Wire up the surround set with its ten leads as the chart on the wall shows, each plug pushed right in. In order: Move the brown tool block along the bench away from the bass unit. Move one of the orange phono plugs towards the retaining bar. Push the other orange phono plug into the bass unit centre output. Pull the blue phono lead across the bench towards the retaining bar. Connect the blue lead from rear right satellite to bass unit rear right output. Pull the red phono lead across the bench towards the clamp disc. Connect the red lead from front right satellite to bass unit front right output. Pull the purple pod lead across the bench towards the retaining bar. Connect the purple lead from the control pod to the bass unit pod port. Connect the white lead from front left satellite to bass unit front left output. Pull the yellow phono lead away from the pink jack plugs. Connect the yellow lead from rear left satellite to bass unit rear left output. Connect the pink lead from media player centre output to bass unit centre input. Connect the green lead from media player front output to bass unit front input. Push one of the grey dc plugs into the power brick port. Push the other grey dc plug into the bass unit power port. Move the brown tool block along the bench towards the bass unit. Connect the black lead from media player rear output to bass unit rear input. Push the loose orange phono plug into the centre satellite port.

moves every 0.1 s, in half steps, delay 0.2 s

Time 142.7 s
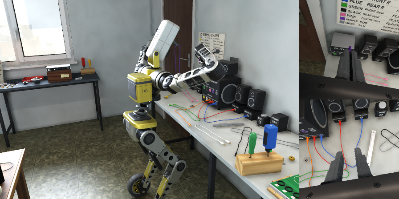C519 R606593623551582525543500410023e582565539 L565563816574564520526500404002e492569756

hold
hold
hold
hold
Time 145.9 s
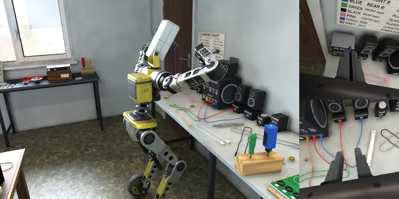C519 R606593623551582525543500410023e582565539 L565563816574564520526500404002e492569756

hold
hold
hold
hold
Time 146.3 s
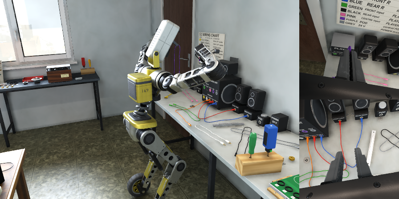C519 R606593623551582525543500410023e582565539 L565563816574564520526500404002e492569756

hold
hold
hold
hold
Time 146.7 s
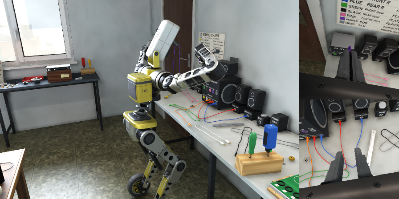C519 R606593623551582525543500410023e582565539 L565563816574564520526500404002e492569756

hold
hold
hold
hold
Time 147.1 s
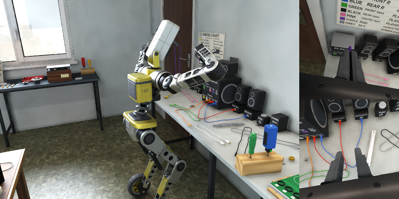C519 R606593623551582525543500410023e582565539 L565563816574564520526500404002e492569756

hold
hold
hold
hold
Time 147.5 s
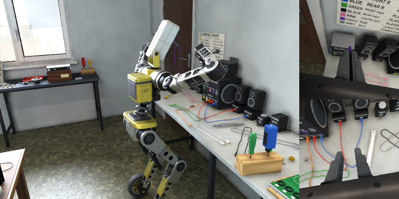C519 R606593623551582525543500410023e582565539 L565563816574564520526500404002e492569756

hold
hold
hold
hold
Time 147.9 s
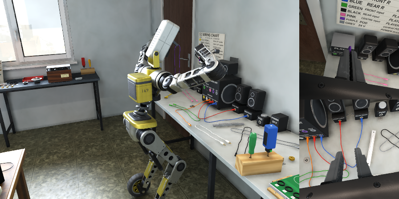C519 R606593623551582525543500410023e582565539 L565563816574564520526500404002e492569756

hold
hold
L491498457500512500500
L479498410500524500500
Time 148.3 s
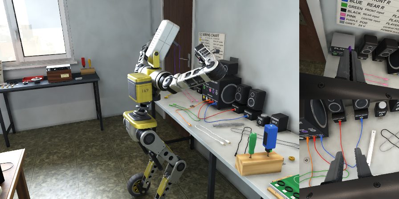C519 R606593623551582525543500410023e582565539 L565563816574564520526500404002e492569756

L472500393500528500500
L478500392499528502500
L486500390499530502500
L493500388499530502500
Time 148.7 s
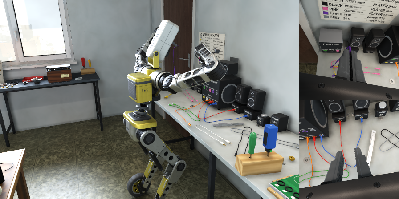C519 R606593623551582525544500410023e582565539 L561562798576564509511501401002e481575758

L503502387497530501500e478508500
L513502390497530501500e488502499
L524500392500530500500e504498501
L531500395500530500500e514494500
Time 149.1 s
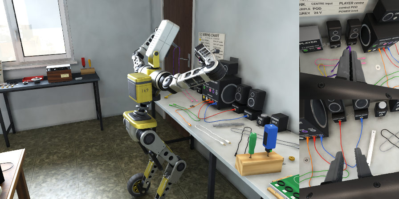C519 R606593623551582525543500410023e582565539 L561563774576565492489500401002e473579759

L539500398500530500500
L545498400498530499500
L548500402497528501500
L547500404500526500500
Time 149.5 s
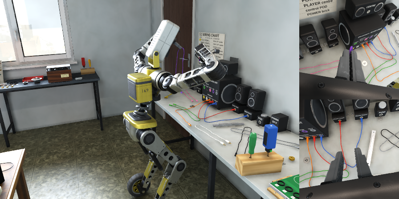C519 R606593623551582525543500410023e582565539 L568562751572565475467501405002e476578759

L548500402500528500500
L548498402500528500500e555478492
L549500405500528500500e558480489
L547498404498528499500e564480486
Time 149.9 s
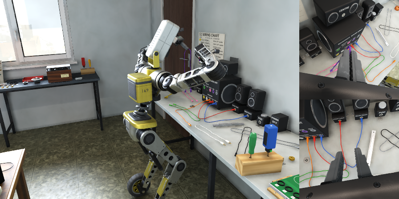C519 R606593623551582525543500410023e582565539 L578562730565565460448500415002e487575758

L549500405498526499500
L550500403500526500500
L548500402500528500500
L547500404500528500500
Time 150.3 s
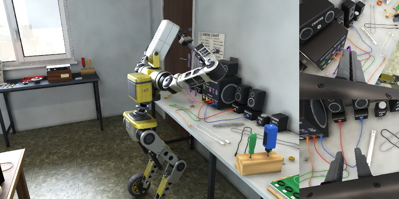C519 R606593623551582525543500410023e582565539 L589562708556565448432500427002e501570755

L547500404499526497500
L545500410498524499500
L527500443500516500500
hold
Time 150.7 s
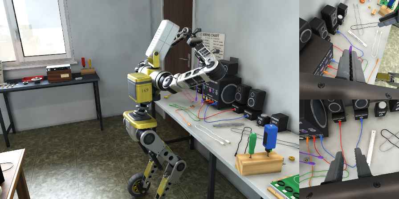C519 R606593623551582525543500410023e582565539 L600563687544565437418500443002e518567747

hold
hold
hold
hold
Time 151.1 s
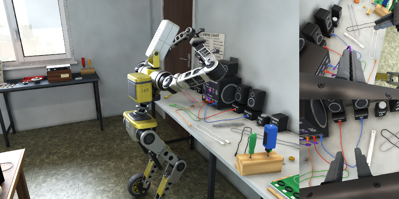C519 R606593623551582525544500410023e582565539 L602563682541565435415500447002e524566743

B500500499
B500500491
B500500475
R499500497 L502500497 B500500458
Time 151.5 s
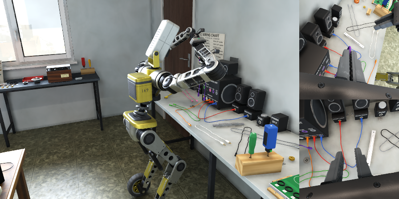C519 R606593623551582525543500410023e582565539 L602563682540565435415500447002e524566743

B500500445
B500500440
B500500442
R500500500 L500498500 B500500452
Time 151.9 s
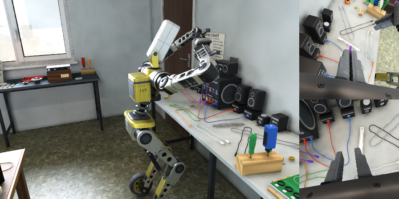C519 R604593608554582518531500405023e571565530 L608563667531565430409500459002e537566739

B500500467
L499500502 B500500485
R501500503 L499500504e495496504
L499500504e494496505
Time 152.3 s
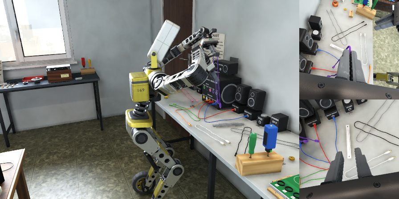C519 R600593594556582511518501402023e555565520 L612562652522565427404500471002e553566731

hold
hold
hold
hold
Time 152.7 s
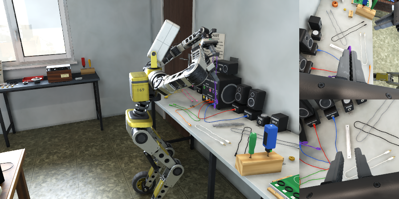C519 R600593594556582511518500402023e555565520 L612563653522565427404500471002e552566732

hold
hold
hold
L518504503
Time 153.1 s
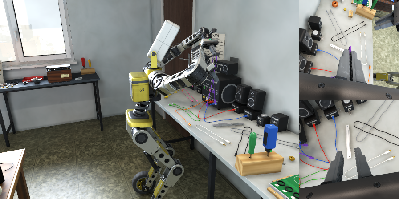C519 R600593594556582511518500402023e555565520 L612563653522565427404500471002e552566732

L537510506
L546514508
L544512506
L544510506
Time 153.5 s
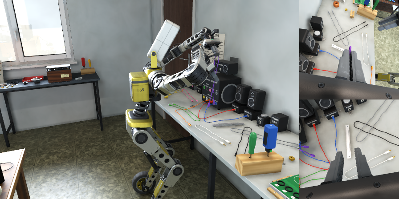C519 R600593594556582511518500402023e555565520 L617564654522565427404500471002e554566730

L544510506
L543512508500498500500
L543512508
L544510506
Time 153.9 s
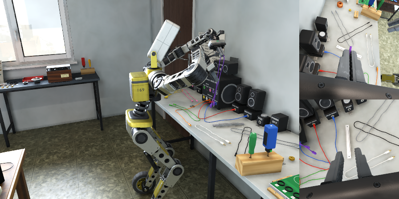C519 R600593594556582511518500402023e555565520 L627566655522565427404500471002e559567724

L541510504
L525506503
hold
hold
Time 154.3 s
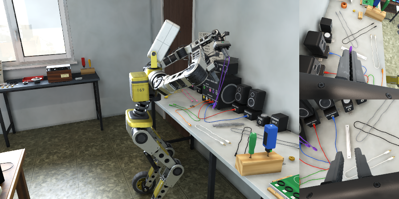C519 R600593594556582511518500402023e555565520 L636569656522565427404500471002e563567717

hold
hold
hold
hold
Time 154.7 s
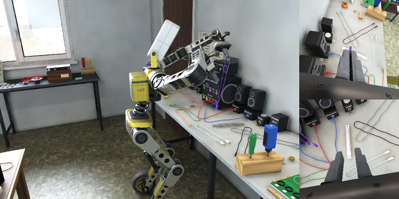C519 R600593594556582511518500402023e555565520 L636569657523565427405500470002e563567716

hold
hold
hold
hold
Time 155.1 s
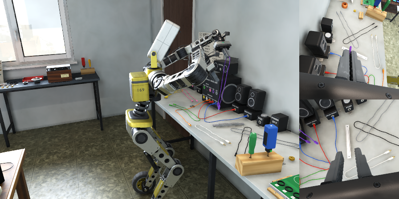C519 R600593594556582511518500402023e555565520 L636569657523565427405500470002e563567716

hold
hold
hold
hold
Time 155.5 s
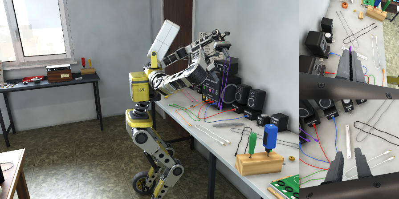C519 R600593594556582511518500402023e555565520 L636569657523565427405500470002e563567716

hold
hold
hold
hold
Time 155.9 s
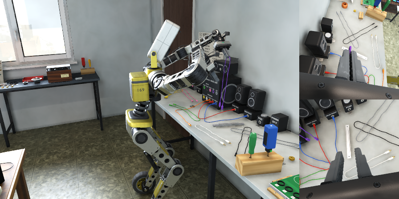C519 R600593594556582511518500402023e555565520 L636569657523565427405500470002e563567716

hold
hold
hold
hold
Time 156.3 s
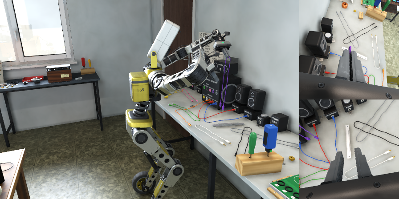C519 R600593594556582511518500402023e555565520 L636569657523565427405500470002e563567716

hold
hold
hold
hold
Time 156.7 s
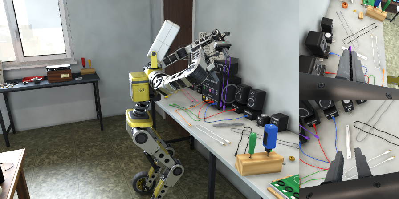C519 R600593594556582511518500402023e555565520 L636569657523565427405500470002e563567716

hold
hold
hold
hold
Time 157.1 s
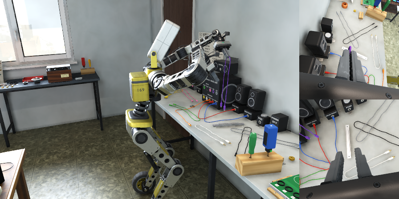C519 R600593594556582511518500402023e555565520 L636569657523565427405500470002e563567716

hold
hold
hold
hold
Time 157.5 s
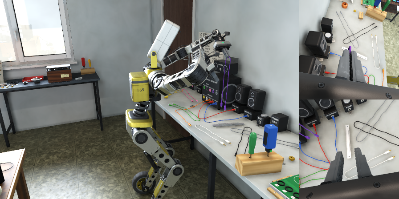C519 R600593594556582511518500402023e555565520 L636569657523565427405500470002e563567716

hold
hold
hold
hold
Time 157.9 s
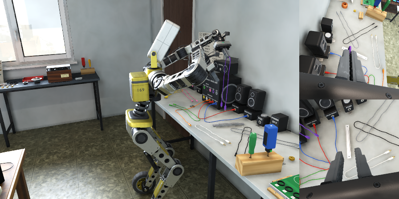C519 R600593594556582511518500402023e555565520 L636569657523565427405500470002e563567716

hold
hold
hold
L493526495
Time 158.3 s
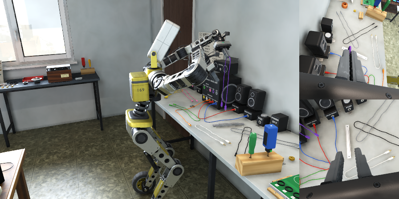C519 R600593594556582511518500402023e555565520 L636569657523565427405500470002e563567716

L488554489502500501500
L479566485503500502500
L468564483504500501500
L454560478506500502500
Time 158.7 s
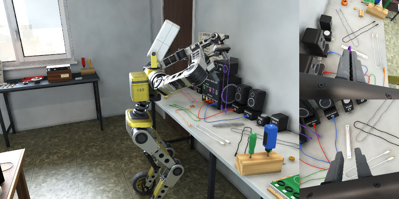C519 R600593594556582511518500402023e555565520 L634576655522565428405500470002e562571720

L441556476506500502500
L429548473508500503500e473504539
L418540470508502503500e474498533
L414534470508502503500e475494529
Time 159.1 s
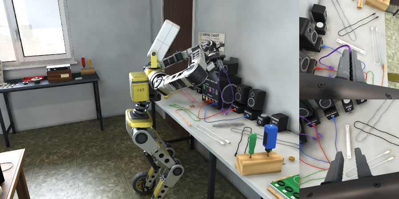C519 R600593594556582511518500402023e555565520 L623589650522569431405500470002e559576729

L414534470507500505500e476492525
L414534470508500503500
L414536470508502503500
L416540471508502503500
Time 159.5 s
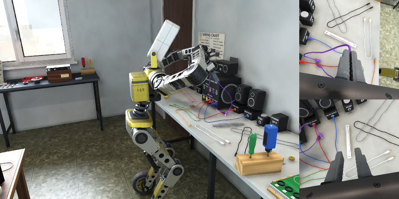C519 R600593594556582511518500402023e555565520 L604597643521573435405500470002e553575736

L419546473508500503500
L426556473508500503500
L432564475508500503500
L437572478509502504500e510492485
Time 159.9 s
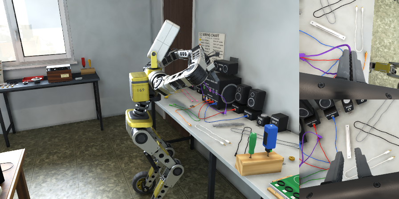C519 R600593594556582511518500402023e555565520 L586607637519577439405500470002e551573738

L443576480509502504500
L448580481509500504500
L449580482509500504500
L451580483510500502500
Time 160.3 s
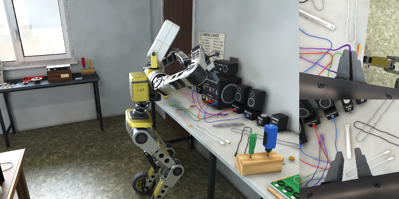C519 R600593594556582511518500402023e555565520 L573623632517581444404500471002e553572735

L454578485509500501500
L462578488508500503500
L470576491506500502500e531536466
L477574491506500502500e529540469
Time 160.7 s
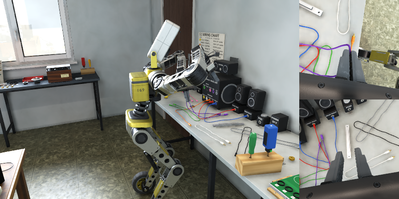C519 R600593594556582511518500402023e555565520 L562640629515585450404500471002e560575727

L483570493e522548472
L489568495503498502500e518552478
L492566497e512554486
Re501504498 L494564498503500499500e509552487
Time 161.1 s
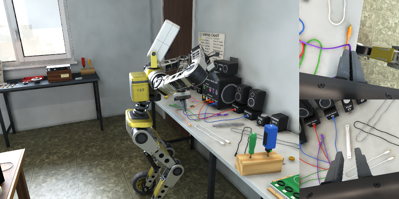C519 R600593594556582511518500402023e555565520 L558657627514587453404500471002e566585720

L494558501e504548488
L497536501503500499500
hold
L500500500
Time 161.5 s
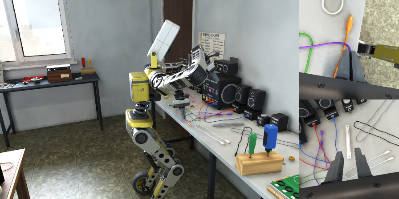C519 R600593594556582511518500402023e555565520 L556670627514588455405500470002e568596717

hold
hold
hold
L500500500
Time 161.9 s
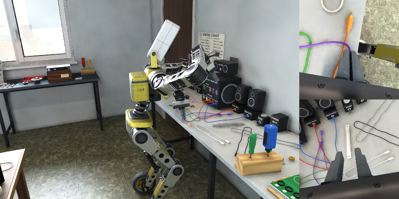C519 R600593594556582511518500402023e555565520 L556670627514588456405500470002e568597716

L500500500500500500534
hold
hold
hold
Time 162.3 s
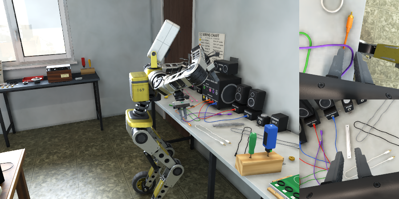C519 R600593594556582511518500402023e555565520 L556670627514588456405500470034e568597716

L498484506
L498450520500498500500
L507428532500490500500
L527430531500478500500e478440538
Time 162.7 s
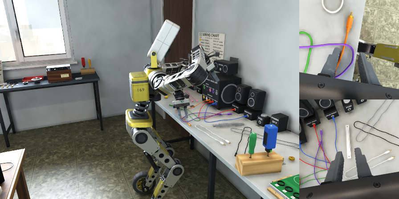C519 R600593594556582511518500402023e555565520 L556667628514588456405500470036e568596717

L547444527500468500497e479452530
L555460526500464500500e482470522
L557474527500462500500e486484520
L557486527500462500500e490492515
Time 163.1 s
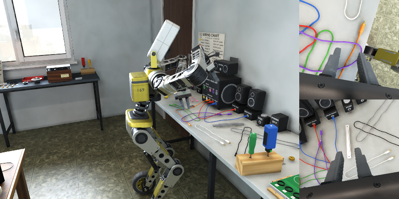C519 R600593594556582511518500402023e555565520 L563653634522588459412500453033e564584724

L556496529500462500495e492498512
L554502530500462500500
L553506532500462500496
L554510530500464500500
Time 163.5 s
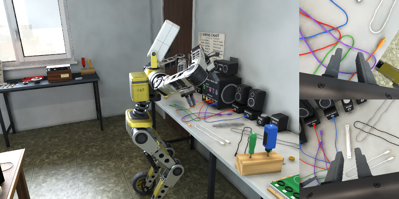C519 R600593594556582511518500402023e555565520 L575651641533588467429500430028e561582728

L554510530500464500497
L553510532501462498500
L553510532501462498496e505502493
L554510530500464500500
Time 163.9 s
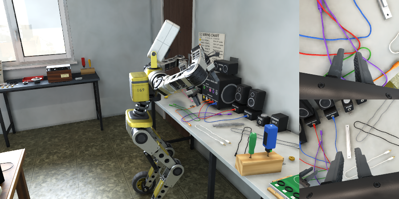C519 R600593594556582511518500402023e555565520 L587653648541588477451500413021e560585730

L557514530500468500500
L558526528500476500500
L550528523500486500500
L524516512500494500500
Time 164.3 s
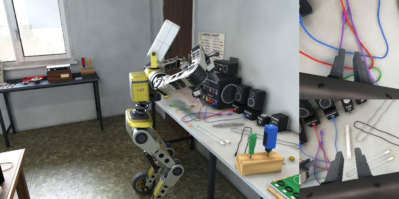C519 R600593594556582511518500402023e555565520 L600656654545588488475500403017e561586729

L505502503
hold
hold
L517520497500498500500
L531540494500496500500
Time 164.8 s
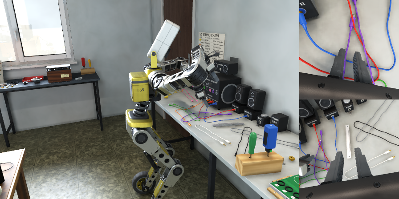C519 R600593594556582511518500402023e555565520 L605659656546589490480500402017e562589729

L533548494e514522480
L527546497500498500500
L517540497
L507534497
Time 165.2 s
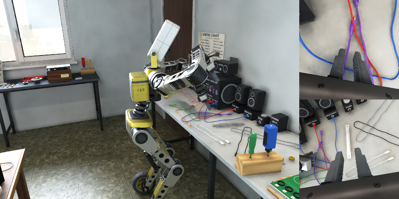C519 R600593594556582511518500402023e555565520 L610666656545589491481500402017e564593725

L503524499
L500516500
L500508500
hold
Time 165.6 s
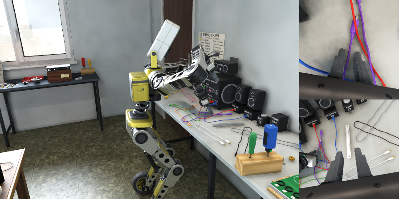C519 R600593594556582511518500402023e555565520 L612673655546589491482500402017e565598723

L500502500500500500483
hold
hold
hold
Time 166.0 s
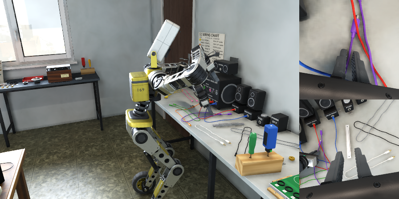C519 R600593594556582511518500402023e555565520 L612674655546589492482500402003e565598723

L497500501
L485494504500498500500
L471490507
L463488508500496500500
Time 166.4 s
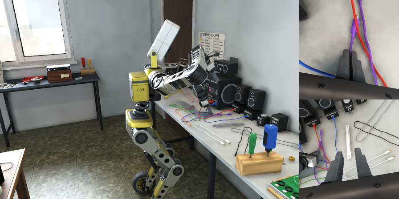C519 R600593594556582511518500402023e555565520 L611674655546589492482500402003e565598723

L458492512500492500500
L458496515500490500500e491494516
L460500519500486500500
L470500526500482500500
